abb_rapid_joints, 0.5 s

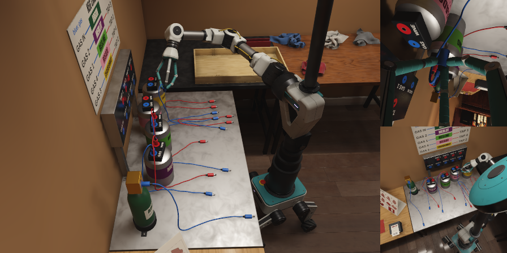R joints 126 82 -105 84 -52 76 45, 597 -391 288, 41 58 -71, -74 66 11, 11, tips 0 -17 199, 11 5 199, -5 4 197. Torso joints 242. Base. Camera 848 791 1181, -22 -68 -70, -94 33 -2
MoveAbsJ [126.0,82.1,-105.0,83.6,-52.2,75.5,45.1], vmax, fine, tool0;
g_MoveTo 11.1;
Set_thumb [0.0,-17.1,199.3];
Set_index [11.0,5.3,198.6];
Set_middle [-4.9,4.5,197.0];
Set_torso [241.9];
Set_base [0.0,0.0,0.0];

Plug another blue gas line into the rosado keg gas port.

MoveAbsJ [118.1,73.4,-109.7,73.9,-33.7,59.5,31.6], vmax, fine, tool0;
g_MoveTo 0.0;
Set_thumb [0.0,4.6,191.8];
Set_index [-1.8,-11.5,191.1];
Set_middle [2.7,-11.1,191.1];
Set_torso [241.1];
